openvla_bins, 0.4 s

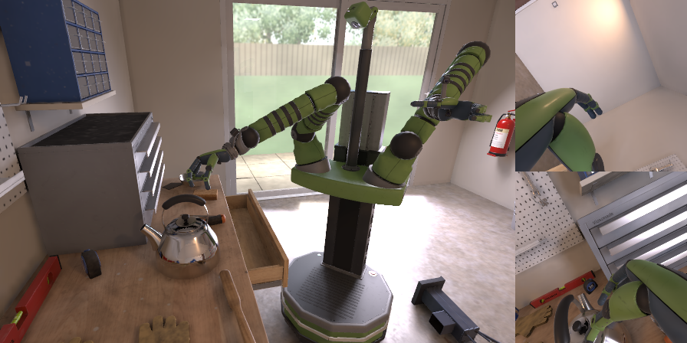R -184 42 932, -21 81 -54, -97 -9 23, 25, tips 16 12 146, 15 69 144, 6 35 81. L 456 -155 714, -81 13 -57, -58 -34 74, 118, tips 15 27 141, 23 -110 144, 6 -110 144. Camera 584, 1 -94 -35

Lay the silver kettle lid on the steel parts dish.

115 167 102 128 128 128 46 128 128 128 128 128 129 128 128 128 128 128 128 128 128 128 255 128 128 128 128 128 128 128 128 128
